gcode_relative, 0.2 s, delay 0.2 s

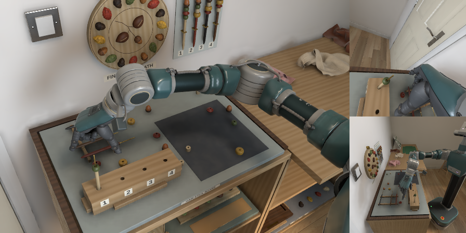R 652 10 150, 0 0 -100, 89 45 0, 70, tips 15 -12 123, 15 104 124, 7 43 75, -10 40 66, -21 39 60. Base. Camera 224 427 785, 33 -66 -67, -87 -49 5

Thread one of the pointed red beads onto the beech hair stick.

G91 G1 X6.3 Y-7.8 Z-14.8 A0.0 B0.0 C4.3 S48.8
M100 (thumb) 0.2 4.9 -1.9
M100 (index) 0.1 -3.0 -0.1
